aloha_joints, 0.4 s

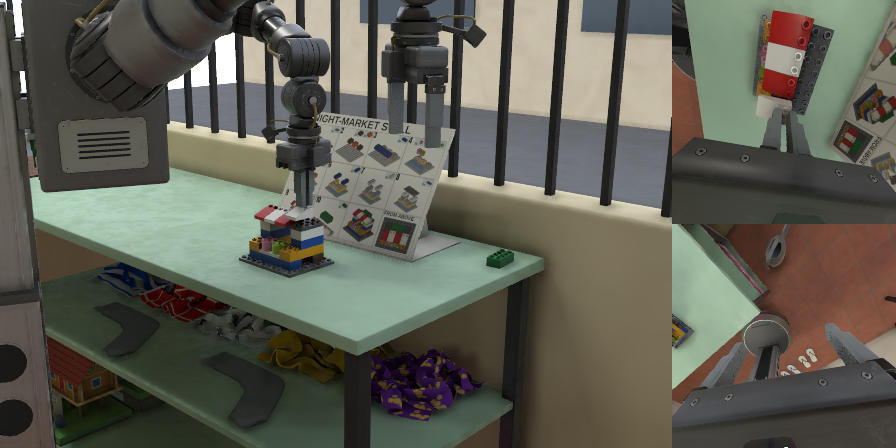R joints 132 40 -117 117 -78 29 163, 459 -292 363, 0 0 -100, 0 -100 0, 110. L joints 100 30 -116 116 -68 -1 109, 459 212 142, 0 0 -100, 91 42 0, 9. Torso joints 766. Base. Camera -44 -1346 560, 33 90 -27, 94 -34 0
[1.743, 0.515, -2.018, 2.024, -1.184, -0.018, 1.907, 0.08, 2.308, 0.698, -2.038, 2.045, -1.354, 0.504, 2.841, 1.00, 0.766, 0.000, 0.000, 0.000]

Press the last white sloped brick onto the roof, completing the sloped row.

[1.710, 0.516, -2.028, 2.013, -1.171, -0.052, 1.894, 0.00, 2.308, 0.698, -2.038, 2.045, -1.354, 0.504, 2.841, 1.00, 0.766, 0.000, 0.000, 0.000]
